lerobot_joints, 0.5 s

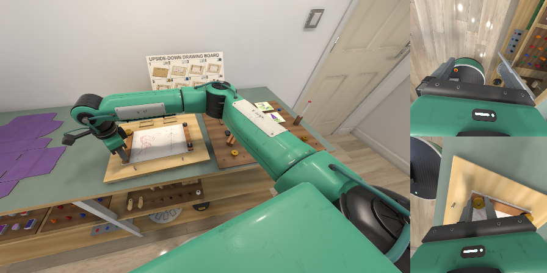R joints 90 0 -88 82 -91 92 150, 544 137 55, 0 0 -100, 92 38 0, 27. L joints 98 130 -93 128 -91 95 -103, 200 603 44, 0 -1 -100, 98 -19 0, 110. Torso joints 493. Base. Head -23 46. Camera 127 -29 485, 64 -28 -72, -39 -92 0
{"right_j1.pos": 89.6, "right_j2.pos": -0.1, "right_j3.pos": -87.7, "right_j4.pos": 82.0, "right_j5.pos": -90.9, "right_j6.pos": 91.8, "right_j7.pos": 149.6, "right_grip.pos": 25, "left_j1.pos": 97.6, "left_j2.pos": 130.1, "left_j3.pos": -92.8, "left_j4.pos": 127.8, "left_j5.pos": -91.3, "left_j6.pos": 95.2, "left_j7.pos": -103.1, "left_grip.pos": 100, "t1.pos": 493.0, "forward.pos": 0.0, "left.pos": 0.0, "turn_left.pos": 0.0, "pan.pos": -23.1, "tilt.pos": 45.7}

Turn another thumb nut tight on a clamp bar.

{"right_j1.pos": 89.6, "right_j2.pos": -0.2, "right_j3.pos": -87.7, "right_j4.pos": 81.9, "right_j5.pos": -90.9, "right_j6.pos": 91.9, "right_j7.pos": 153.9, "right_grip.pos": 34, "left_j1.pos": 97.6, "left_j2.pos": 130.1, "left_j3.pos": -92.8, "left_j4.pos": 127.8, "left_j5.pos": -91.3, "left_j6.pos": 95.2, "left_j7.pos": -103.1, "left_grip.pos": 100, "t1.pos": 492.9, "forward.pos": 0.0, "left.pos": -0.1, "turn_left.pos": 0.0, "pan.pos": -23.1, "tilt.pos": 45.7}
